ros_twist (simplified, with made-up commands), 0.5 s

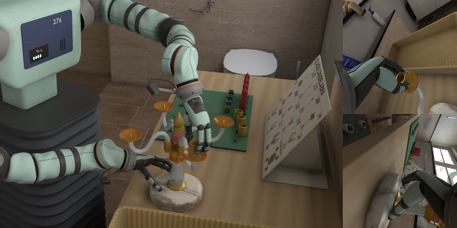R 468 34 36, 80 14 -59, -11 99 8, 79, tips 2 -5 103, 13 88 104, 3 85 105. L 605 -44 247, -2 2 -100, -92 40 3, 22, tips 13 -21 104, 21 -56 105, 6 -56 105. Base. Camera 1036 -834 818, -47 74 -48, 84 55 2

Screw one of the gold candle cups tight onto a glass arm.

right_twist: {linear: {x: 0.000, y: 0.000, z: 0.000}, angular: {x: 0.00, y: 0.00, z: 0.00}}
right_gripper: {position: 0.078}
right_thumb: {thumb_x: 0.000, thumb_y: 0.000, thumb_z: 0.000}
right_index: {index_x: 0.000, index_y: 0.000, index_z: 0.000}
right_middle: {middle_x: 0.000, middle_y: 0.000, middle_z: 0.000}
left_twist: {linear: {x: 0.000, y: 0.001, z: -0.001}, angular: {x: -0.04, y: 0.01, z: -1.35}}
left_gripper: {position: 0.007}
left_thumb: {thumb_x: 0.000, thumb_y: 0.000, thumb_z: 0.000}
left_index: {index_x: 0.000, index_y: 0.000, index_z: 0.000}
left_middle: {middle_x: 0.000, middle_y: 0.000, middle_z: 0.000}
cmd_vel: {linear: {x: 0.000, y: 0.000}, angular: {z: 0.000}}
